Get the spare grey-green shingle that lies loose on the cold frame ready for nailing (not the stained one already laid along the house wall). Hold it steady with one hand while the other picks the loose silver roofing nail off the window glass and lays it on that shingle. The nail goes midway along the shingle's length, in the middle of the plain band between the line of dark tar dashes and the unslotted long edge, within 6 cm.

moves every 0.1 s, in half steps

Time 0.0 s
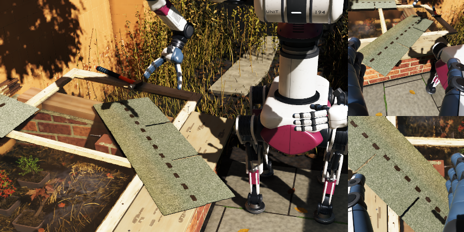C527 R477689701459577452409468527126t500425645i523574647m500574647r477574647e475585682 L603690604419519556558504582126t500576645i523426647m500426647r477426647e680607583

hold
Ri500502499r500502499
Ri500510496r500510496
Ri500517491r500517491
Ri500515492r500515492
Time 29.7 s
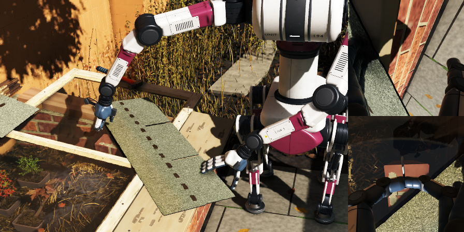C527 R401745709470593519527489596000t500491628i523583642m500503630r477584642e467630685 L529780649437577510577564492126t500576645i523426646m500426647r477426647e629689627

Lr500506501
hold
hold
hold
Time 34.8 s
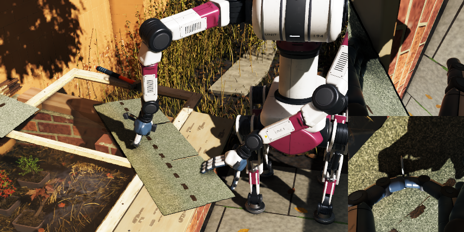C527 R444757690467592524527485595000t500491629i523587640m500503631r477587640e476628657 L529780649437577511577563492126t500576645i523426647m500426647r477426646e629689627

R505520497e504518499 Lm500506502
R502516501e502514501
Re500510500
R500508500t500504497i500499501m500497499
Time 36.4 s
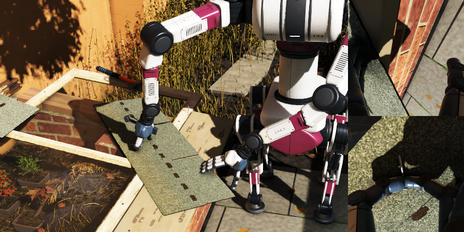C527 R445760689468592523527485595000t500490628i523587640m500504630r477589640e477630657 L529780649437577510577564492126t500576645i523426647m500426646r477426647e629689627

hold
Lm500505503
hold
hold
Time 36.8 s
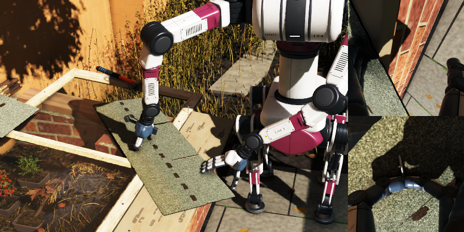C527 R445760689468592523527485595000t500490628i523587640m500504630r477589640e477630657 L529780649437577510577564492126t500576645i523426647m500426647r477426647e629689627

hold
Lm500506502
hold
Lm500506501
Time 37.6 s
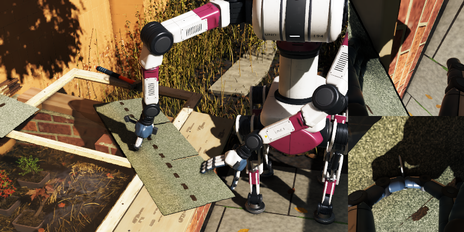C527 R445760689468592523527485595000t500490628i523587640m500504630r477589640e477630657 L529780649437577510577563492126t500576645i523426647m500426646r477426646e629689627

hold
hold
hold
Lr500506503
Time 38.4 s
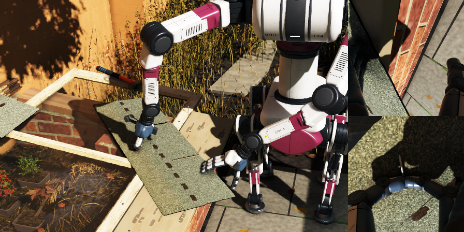C527 R445760689468592523527485595000t500490628i523587640m500504630r477589640e477630657 L529780649437577511577563492126t500576645i523426647m500426646r477426647e629689627

Lm500505503
hold
hold
hold
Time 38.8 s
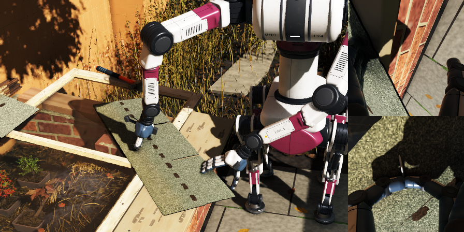C527 R445760689468592523527485595000t500490628i523587640m500504630r477589640e477630657 L529780649437577510577563492126t500576645i523426647m500426647r477426647e629689627

Lm500506502
hold
hold
hold
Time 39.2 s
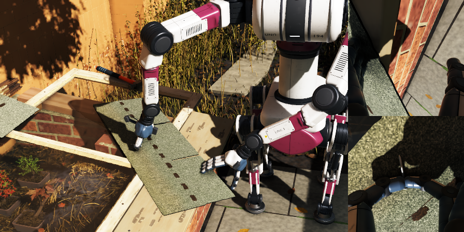C527 R445760689468592523527485595000t500490628i523587640m500504630r477589640e477630657 L529780649437577510577564492126t500576645i523426647m500426647r477426647e629689627

hold
Lm500506501
hold
hold
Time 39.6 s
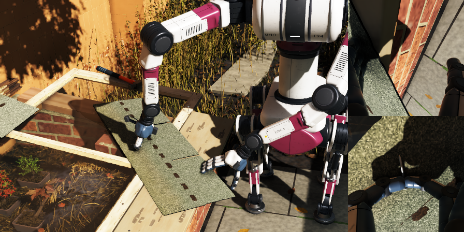C527 R445760689468592523527485595000t500490628i523587640m500504630r477589640e477630657 L529780649437577510577563492126t500576645i523426647m500426646r477426647e629689627

hold
hold
hold
Lm500505503
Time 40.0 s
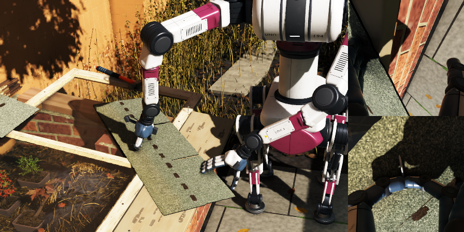C527 R445760689468592523527485595000t500490628i523587640m500504630r477589640e477630657 L529780649437577510577563492126t500576645i523426647m500426646r477426647e629689627

hold
hold
hold
Lm500506502
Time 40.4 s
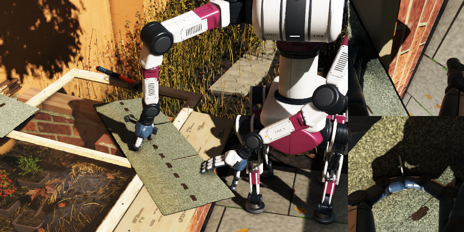C527 R445760689468592523527485595000t500490628i523587640m500504630r477589640e477630657 L529780649437577510577563492126t500576645i523426647m500426647r477426647e629689627

hold
hold
Li500505502
hold
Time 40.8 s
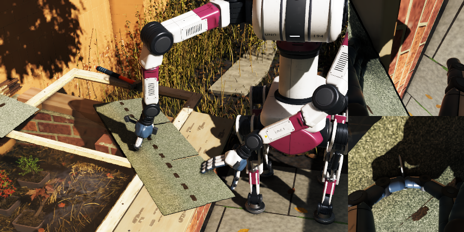C527 R445760689468592523527485595000t500490628i523587640m500504630r477589640e477630657 L529780649437577510577563492126t500576645i523426647m500426647r477426647e629689627

hold
hold
hold
hold
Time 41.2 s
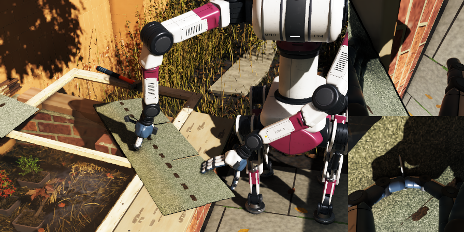C527 R445760689468592523527485595000t500490628i523587640m500504630r477589640e477630657 L529780649437577510577563492126t500576645i523426647m500426647r477426647e629689627

hold
hold
hold
hold
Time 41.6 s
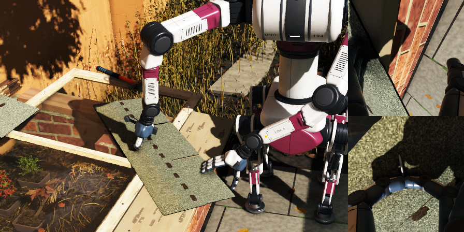C527 R445760689468592523527485595000t500490628i523587640m500504630r477589640e477630657 L529780649437577510577563492126t500576645i523426647m500426647r477426647e629689627

hold
hold
Lr500507502
hold
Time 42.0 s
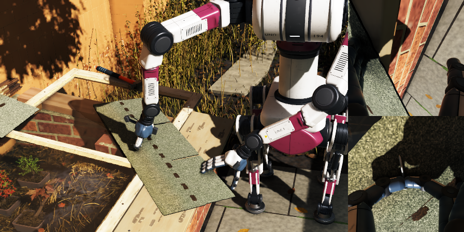C527 R445760689468592523527485595000t500490628i523587640m500504630r477589640e477630657 L529780649437577510577563492126t500576645i523426647m500426647r477426647e629689627

hold
hold
hold
Rt500503498i500501499m500497500 Lr500506502
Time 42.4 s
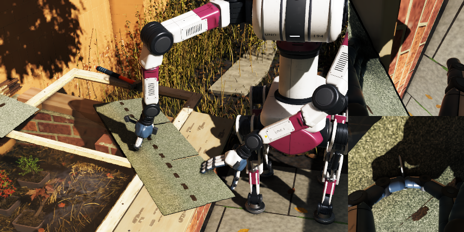C527 R445760689468592523527485595000t500490628i523587640m500504630r477589640e477630657 L529780649437577511577563492126t500576645i523426647m500426647r477426646e629689627

Rt500501499m500499500 Lm500506501
Rt500499500i500499500m500501500
Rt500498500i500500501m500502500
Rt500496500m500503500 Lm500506502
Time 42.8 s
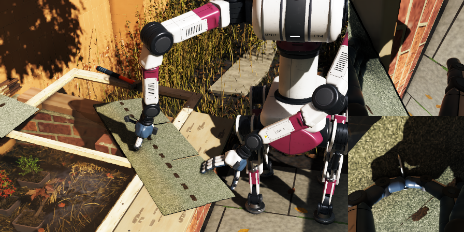C527 R445760689468592523527485595000t500490628i523588640m500506630r477589640e477631657 L529780649437577511577563492126t500576645i523426647m500426646r477426646e628689627

Rt500495501m500504500
Rt500489501i500504497m500511500r500505497 Lm500506503r500506503
Rt500488502i500508493m500509500r500510493
Rt500488503i500508493r500510492
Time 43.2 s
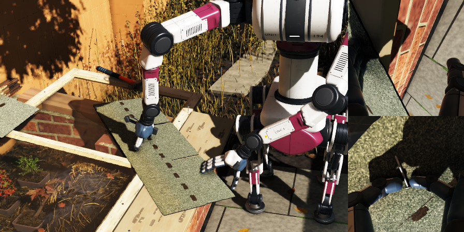C527 R445760690468592524527485595012t500485626i523590639m500514630r477594636e477631657 L529780649437577511577563492126t500576645i523426647m500426646r477426647e629689627

Rt500489504i500508494 Li500506502
R499502498r500504496
R499492498t500491504r500503498
R501478498t500493504i500504496r500502498
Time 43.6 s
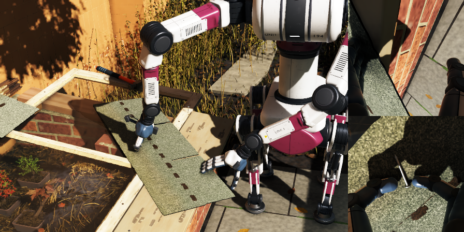C527 R445759689468592523527486595022t500477629i523597634m500516630r477597634e476630657 L529780649437577510577563492126t500576645i523426647m500426647r477426647e629689627

R500456500502502501500t500499502i500504496r500504496 L504498499
R499438504t500501499m500505500r500504496 L509482498
R492428506501502502500t500494500i500507494m500513501 L513462497m500505502r500506502
R485426510503502505500t500488503m500521508 L518442496501502496500i500499500m500499500r500500499
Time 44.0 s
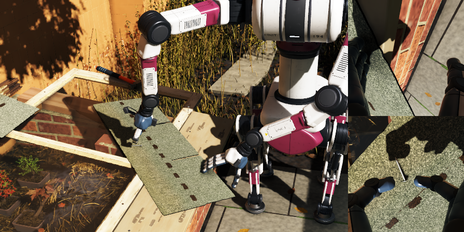C527 R445748690467591524528485595029t500474630i523598633m500521631r477601630e476618657 L530776648439579510578562491126t500576645i523431648m500431648r477431649e631688623

R482438512t500483512i500504496m500520515r500501499 L524432494504504499500i500496499m500496499r500496498
R483456510503502503500t500475514i500502498m500521513 L531434494508506500500i500496498m500495498r500495498
R488476507t500473511m500525508 L532446496508506502500i500497499r500496499
Rt500470505m500529503 L528460495e535490468
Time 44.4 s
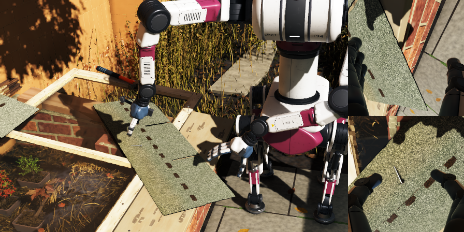C527 R441738692465590526529484594084t500449644i523603629m500550646r477602629e476609657 L536762647439578515578562491126t500576645i523427647m500427647r477427647e639685611

Rt500479502m500522500 L518478496e523496485
Rt500488500m500513499 L506492500e508498494
Rt500494500 Le501500498
R500500500t500496499
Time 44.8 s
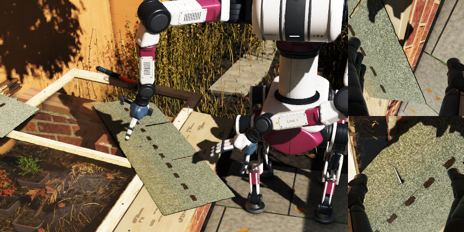C527 R441737692465590526529484594126t500427646i523603629m500573646r477602629e476609657 L538759647439578516578563491126t500576645i523426647m500426647r477426647e642684609

hold
hold
hold
Rt500499500
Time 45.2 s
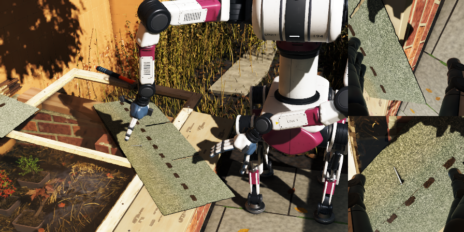C527 R441737692465590526529484594126t500425645i523603629m500574646r477602629e476609657 L538759647439578516578563491126t500576645i523426647m500426647r477426647e642684609

hold
hold
hold
hold
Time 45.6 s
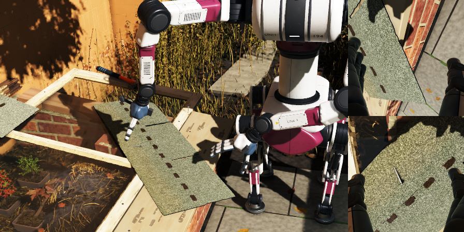C527 R441737692465590526529484594126t500424645i523603629m500574646r477602629e476609657 L538759647439578516577563491126t500576645i523426647m500426647r477426647e642684609

hold
hold
hold
hold
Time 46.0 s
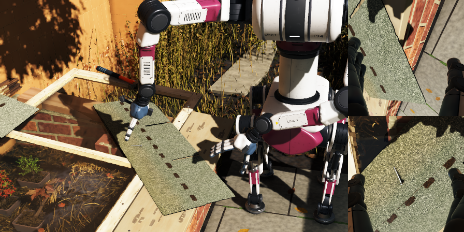C527 R441737692465590526529484594126t500424645i523603629m500574646r477602629e476609657 L538759647439578516577563491126t500576645i523426647m500426647r477426647e642684609

hold
hold
hold
hold
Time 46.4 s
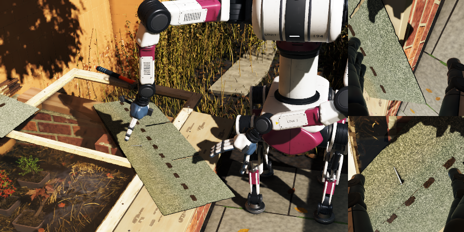C527 R441737692465590526529484594126t500424645i523603629m500574646r477602629e476609657 L538759647439578516577563491126t500576645i523426647m500426647r477426647e642684609

hold
hold
hold
hold
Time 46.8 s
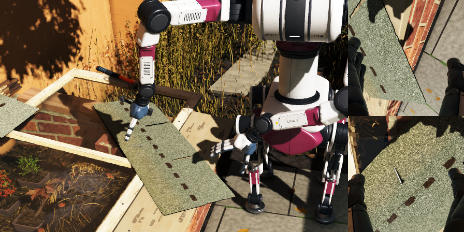C527 R441737692465590526529484594126t500424645i523603629m500574646r477602629e476609657 L538759647439578516577563491126t500576645i523426647m500426647r477426647e642684609

done
